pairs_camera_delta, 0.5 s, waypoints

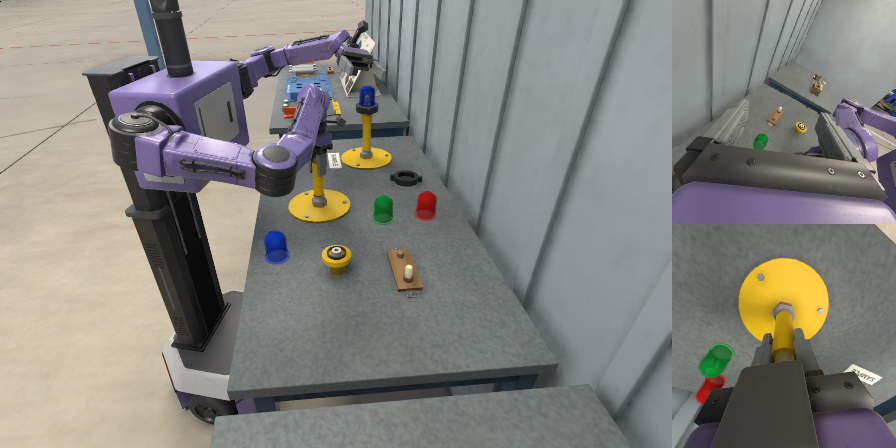R -56 -166 1193, 3 83 56, -68 -39 62, 30. L 87 -441 1135, 32 68 -66, -91 4 -41, 94. Base. Camera 1418, -3 -83 -56

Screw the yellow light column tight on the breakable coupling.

R: position x=+0 y=+0 z=+0 rotation rx=+1.8 ry=+55.2 rz=+37.2 grip=-30 | L: position x=+0 y=+0 z=+0 | base forward=+0 left=+0 turn_left=+0.0
